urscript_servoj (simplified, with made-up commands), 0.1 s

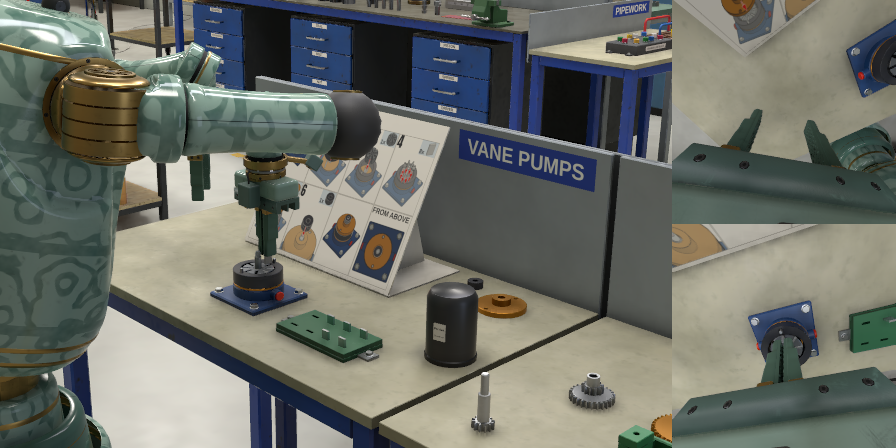R joints 99 11 -100 101 -128 96 -129, 449 10 82, 0 0 -100, 18 -98 0, 2. L joints 74 53 -63 128 122 -127 -99, 428 221 131, 0 0 -100, -55 -84 0, 60. Torso joints 194. Base. Camera -284 -1441 659, 48 82 -31, 86 -51 0
right: servoj([1.7258, 0.1953, -1.7443, 1.7608, -2.2282, 1.6781, -2.2456])
right: rq_move(249)
left: servoj([1.2928, 0.9274, -1.0977, 2.2320, 2.1217, -2.2213, -1.7279])
left: rq_move(117)
set_torso([0.194])
set_base([0.000, 0.000, 0.0000])

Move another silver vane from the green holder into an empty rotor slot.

right: servoj([1.7171, 0.1964, -1.7493, 1.7576, -2.2342, 1.6712, -2.2384])
right: rq_move(254)
set_base([0.000, 0.000, -0.0001])
